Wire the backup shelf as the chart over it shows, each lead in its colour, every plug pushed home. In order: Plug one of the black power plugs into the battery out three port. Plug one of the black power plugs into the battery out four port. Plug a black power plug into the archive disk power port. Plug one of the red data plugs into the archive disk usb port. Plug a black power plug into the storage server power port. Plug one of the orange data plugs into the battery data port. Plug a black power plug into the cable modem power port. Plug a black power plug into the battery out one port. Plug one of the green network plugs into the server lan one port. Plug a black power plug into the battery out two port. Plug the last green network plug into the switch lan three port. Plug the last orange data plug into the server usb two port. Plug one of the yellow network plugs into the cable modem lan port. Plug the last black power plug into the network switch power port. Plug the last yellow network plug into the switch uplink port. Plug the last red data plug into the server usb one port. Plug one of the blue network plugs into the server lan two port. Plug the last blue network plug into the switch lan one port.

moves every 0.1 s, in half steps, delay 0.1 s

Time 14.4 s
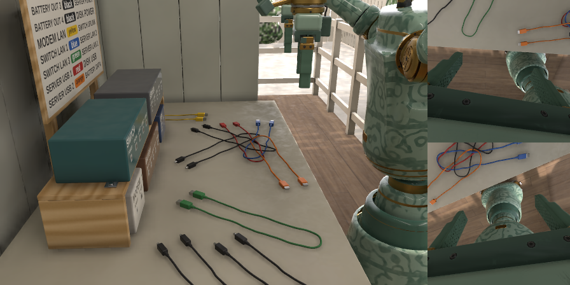C523 R553554564500600499515501599110e582505630 L544551451500600500515500599110e609499420

hold
B501501501
B505505504
R500500500 L500500500 B510511508
B514516511
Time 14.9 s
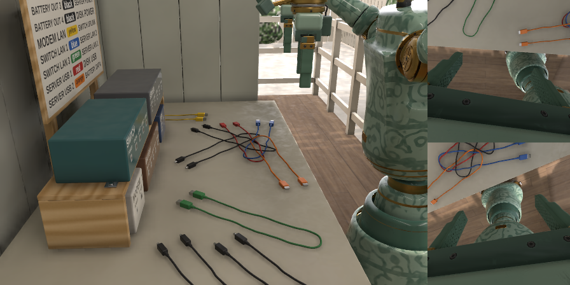C523 R551554561500600499514501599110e578505627 L543550449500600500513500599110e608498418

B517520515
B521523518
B523526520
B525528521
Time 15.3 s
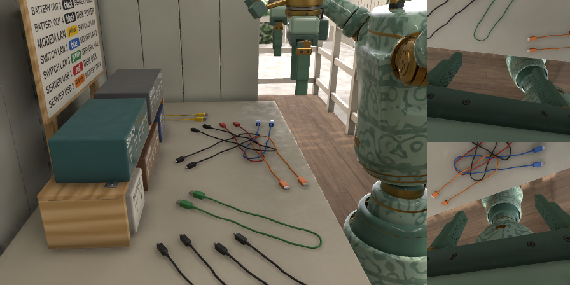C523 R540554548500600499509501600110e564505615 L538551435500600500508500600110e604498408

B526529521
B525529521
B523527520
B522524518
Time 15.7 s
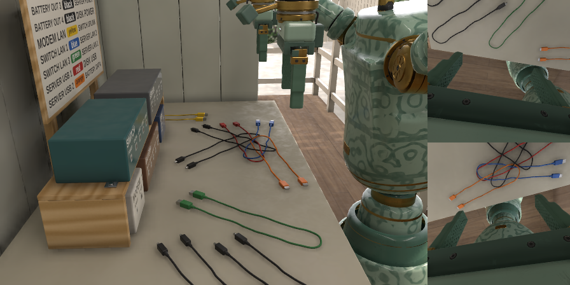C523 R527554530501600500503500600110e548505599 L532551417500600500502500600110e600499394

B519521515
B515516512
B510511509
B505506505
